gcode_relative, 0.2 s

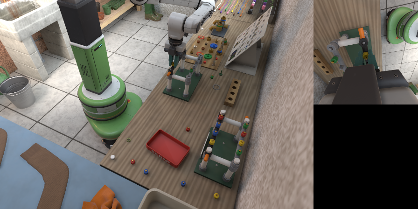R 591 -116 176, -1 -1 -100, -100 1 1, 17. Base. Camera 895 -963 837, -29 61 -74, 90 43 1

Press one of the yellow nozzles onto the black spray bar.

G91 G1 X0.3 Y0.1 Z-1.4 A0.0 B0.0 C0.0 S0.0
